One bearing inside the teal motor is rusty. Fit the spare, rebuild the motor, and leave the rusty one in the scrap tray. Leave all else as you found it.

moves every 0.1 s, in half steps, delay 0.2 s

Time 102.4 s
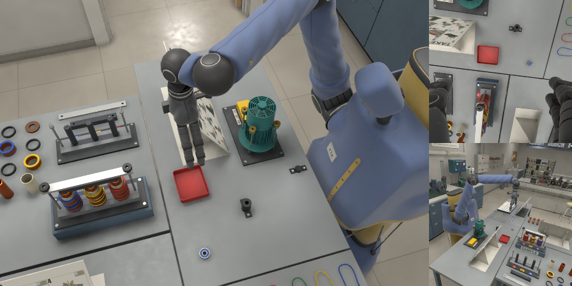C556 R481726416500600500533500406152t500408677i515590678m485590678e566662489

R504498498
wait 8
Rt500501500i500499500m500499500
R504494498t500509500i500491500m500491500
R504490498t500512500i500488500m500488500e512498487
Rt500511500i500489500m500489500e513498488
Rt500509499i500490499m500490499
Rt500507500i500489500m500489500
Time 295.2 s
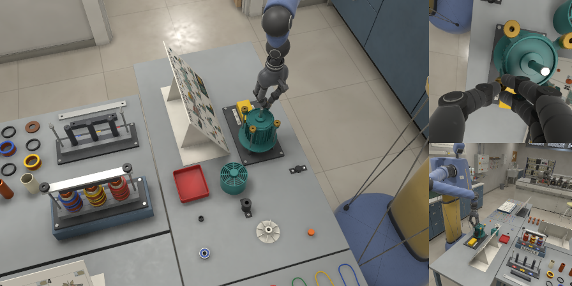C556 R551787497500600500416500446000t500489677i515510678m485509679e586663591

R502500499500398500500t500511495m500491496
R502500499500400500500e501496502
R502500499500400500500t500511495
R502500499500400500500e501494502
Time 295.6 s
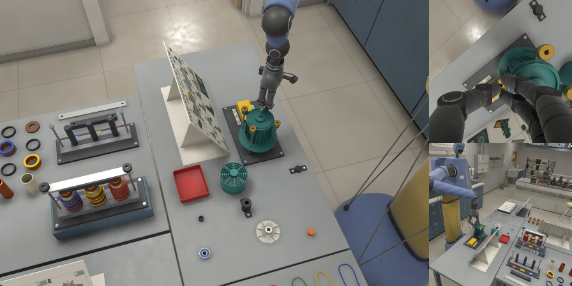C556 R551787497500600500473500404000t500489676i515510678m485509678e586662591

R502500499500398500500
R502500499501398502500e501494502
R502500499501400502500
R502500499500398500500e500494500
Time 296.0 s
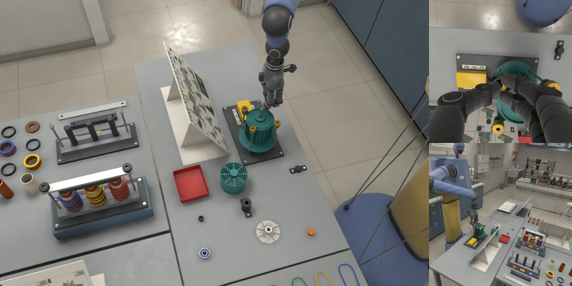C556 R551787497500600500543500410000t500489676i515510678m485509678e586661591

R502500499500400500500
R502500499500400500500e500494500
R502500499500400500500
R502500499501400502500e497492499
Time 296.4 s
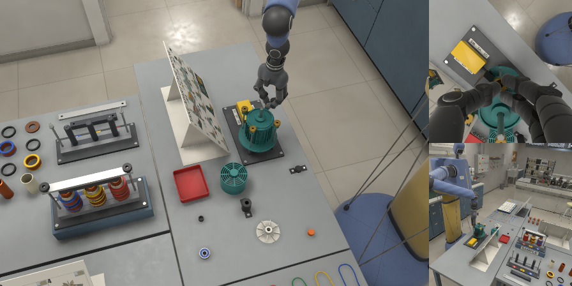C556 R551787497500600500592500461000t500490676i515510678m485509678e585659590

R502500499501400502500
R502500499500398500500
R502500499500398500500e499494498
R502500499500400500500
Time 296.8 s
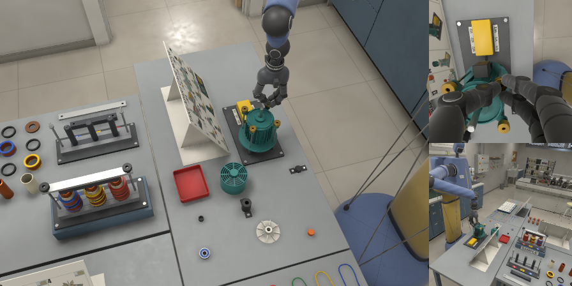C556 R551787497500600500595500532000t500490676i515510678m485509678e584658590

R502500499501400502500
R502500499498398501500e503494501
R502500499498398501500
R502500499500400500500
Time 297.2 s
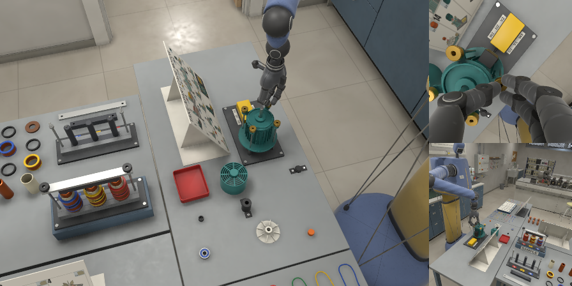C556 R551787497500600500550500587000t500490676i515510678m485509678e584656589

R502500499501400502500e499494498
R501500497500400500500
R501500497500400500500e500494500
R501500497500398500500
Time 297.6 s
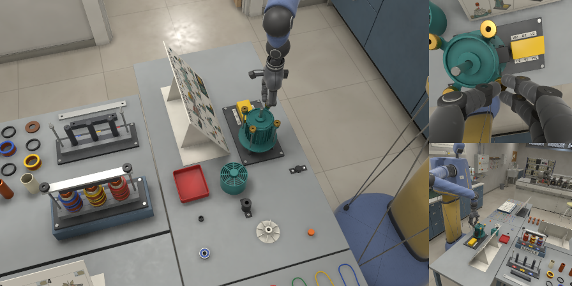C556 R551787497500600500481500598000t500490676i515510678m485509678e584654588

R501500497498400501500e498490496
R501500497500404500500
R501500497500432500500
R501500497500470500500
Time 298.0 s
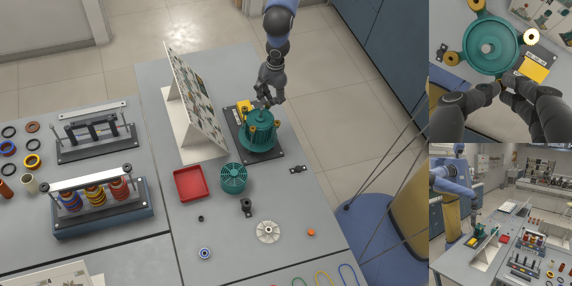C556 R551787498500600500421500561000t500489676i515510678m485509678e583651587

hold
hold
hold
R501498497498506501500t500508496i500494497m500494497
R501496497500520500500t500500499i500500499m500501499
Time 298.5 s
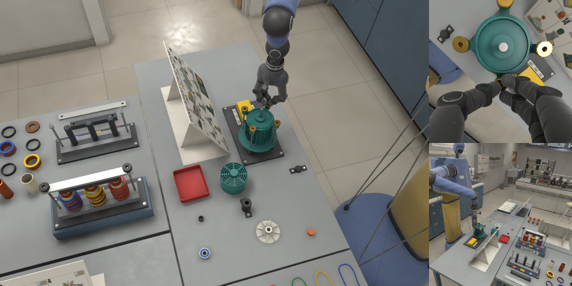C556 R551787498500600500413500550000t500489676i515510678m485509678e583651587

R501496497501538502500t500494500i500505500m500507500
R501496497501566502500t500492500i500507500m500508500e505506507
R504496498500588500500t500493501m500508501
R504496498500598500500m500504501
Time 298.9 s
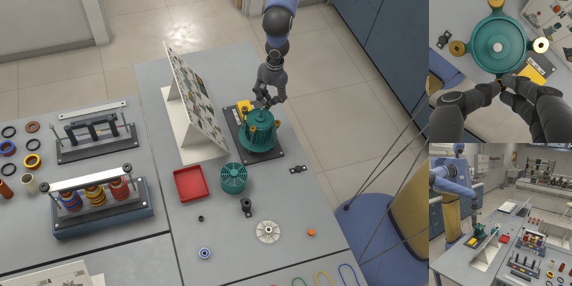C556 R551787497500600500425500566003t500487676i515512677m485512678e583652588

R504498498500598500500m500501500e504508505
R504496498501600502500
R503496497501598502500
R504498498500600500500
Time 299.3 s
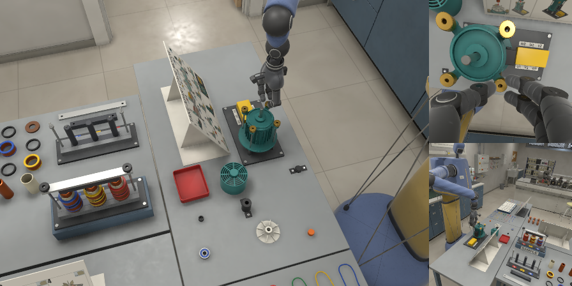C556 R551787497500600500485500599013t500482676i515517678m485517678e584653589

R502498499500600500500e503508503
R502498499502600499500
R501496497502600499500
R504496498500602500500
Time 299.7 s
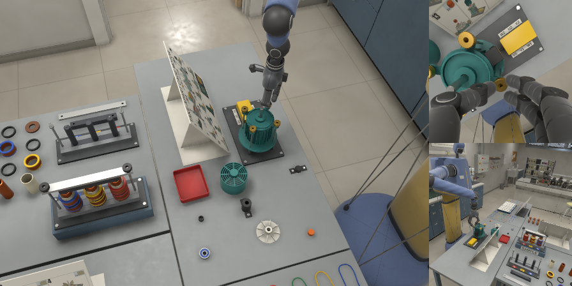C556 R551787498500600500554500584013t500482677i515517678m485517678e584655589

R504496498501602502500e508512510
R504498498501600502500
R501496497500598500500e503506503
R502496499500600500500
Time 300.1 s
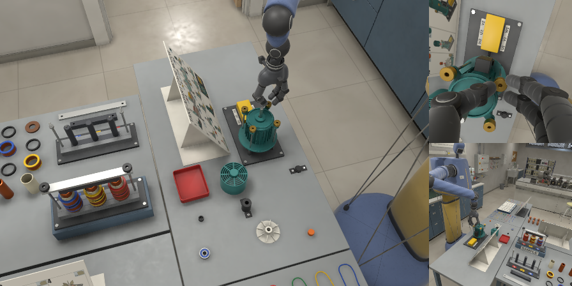C556 R551787497500600500596500527013t500482677i515517678m485517678e585658590

R501498497500602500500
R504498498502600499500e501508502
R502498499502598499500
R501496497500600500500
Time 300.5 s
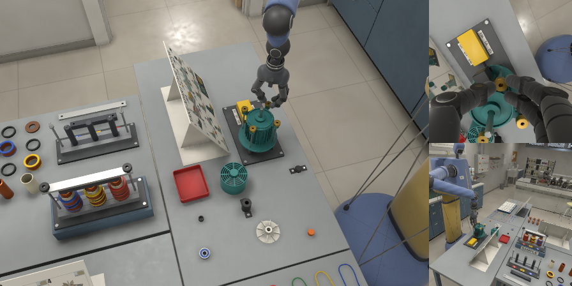C556 R551787497500600500590500456013t500482677i515517678m485517678e585659591

R504498498500600500500e507510508
R504496498500600500500
R503498497500598500500
R504498498500600500500
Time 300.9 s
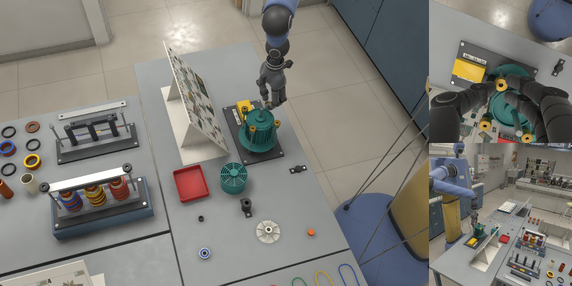C556 R551787498500600500538500408013t500482677i515517678m485517678e586660591

R504496498501600502500
R504496498502600499500
R503498497500600500500e498498501
R501498497500598500500
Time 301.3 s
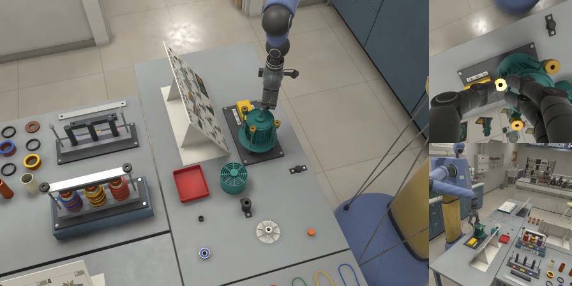C556 R551787497500600500467500406013t500482677i515517678m485517678e586664592

R502498499500600500500
R504500498500600500500e504508505
R504500498500600500500
R504500498500598500500
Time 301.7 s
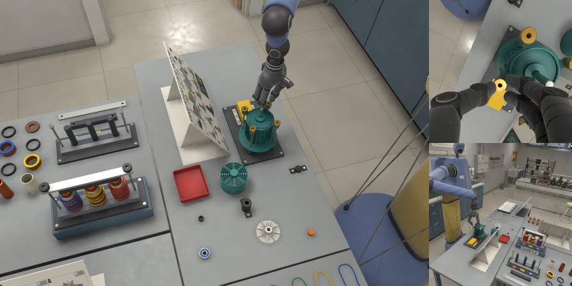C556 R551787497500600500413500451013t500482677i515517678m485517678e586664592

R502498499500568500500
hold
R501496497501506502500
hold
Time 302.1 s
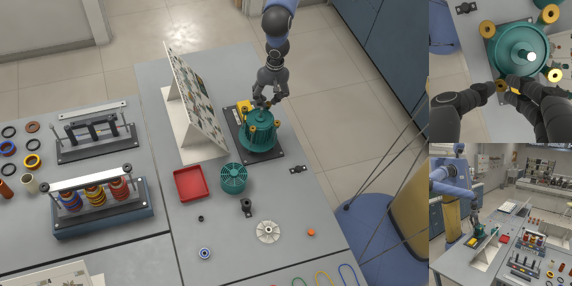C556 R551788497500600500400500506013t500482677i515517678m485517678e587665592

R504496498
Rt500502500i500498500m500498500
Rt500505500i500496500m500495500
R502498499500498500500
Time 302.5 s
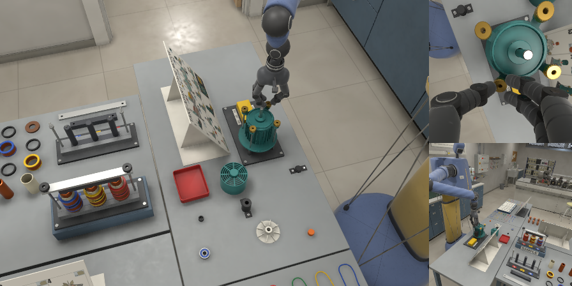C556 R551788497500600500400500506012t500482677i515517678m485517678e587665592

Rt500505500i500496500m500495500
R502498499500494500500t500505500i500496500m500495500
R501498497500482500500t500506500i500496500m500495500e500496500
R501498497500468500500t500506499i500496500m500496500
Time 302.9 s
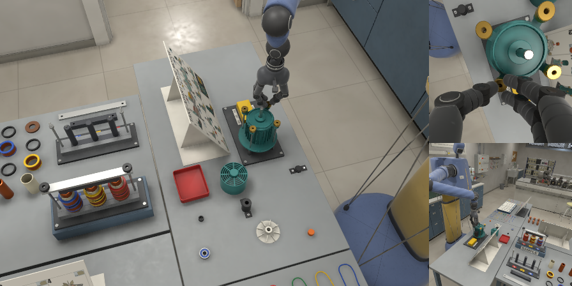C556 R551787498500600500400500504003t500486677i515512678m485511678e587665592

R501498497500442500500t500505499i500496500m500499500
R504500498500416500500t500504498i500499499m500497498e500494500
R504500498500404500500t500507496i500497498m500494497
R502500499500398500500t500510495i500494497m500491496
